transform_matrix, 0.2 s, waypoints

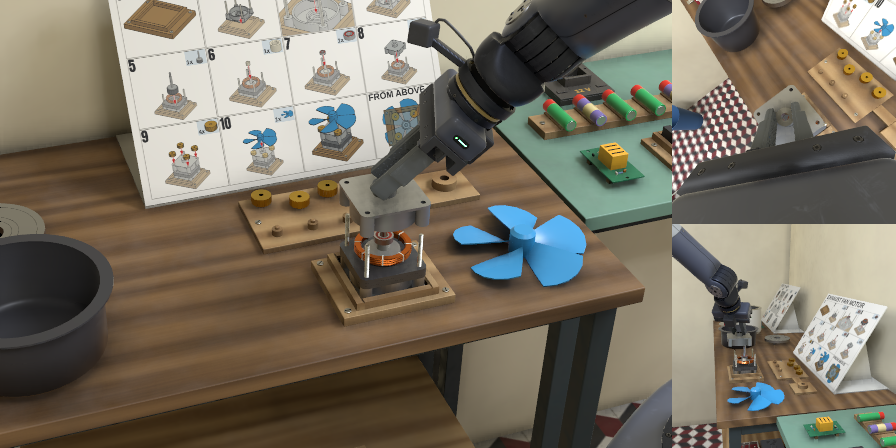R 492 -32 156, 56 37 -74, 56 -83 1, 23. Base. Camera -61 797 772, 49 -66 -56, -80 -60 1
matrix: 0.613 0.562 0.556 0.492 0.423 -0.827 0.370 -0.032 0.668 0.008 -0.744 0.156; gripper: 0.023
base: 0.000 0.000 0.000

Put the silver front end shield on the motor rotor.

matrix: 0.613 0.561 0.556 0.495 0.422 -0.828 0.370 -0.036 0.668 0.009 -0.744 0.156; gripper: 0.000
